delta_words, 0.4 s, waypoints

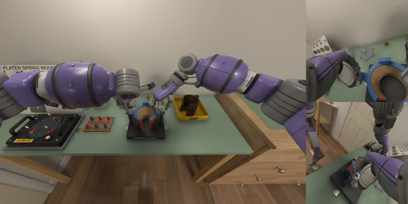R 44 351 340, 0 100 0, -95 0 -31, 25, tips 15 27 124, 24 67 125, 6 66 126, -10 40 66. L -118 350 338, 1 100 0, 59 -1 -81, 24, tips 15 -27 124, 24 -67 125, 6 -67 125, -10 -40 66. Base. Head 0 42. Camera 1304, 0 67 74, 100 0 0

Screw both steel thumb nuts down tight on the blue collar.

R left 1 up 1 tipaway 1 ccw 12 close 21t502523492i499489497m500488495r500500498 L right 0 ccw 12 close 18t502481494i498510498m500510497r500500499 B500500500
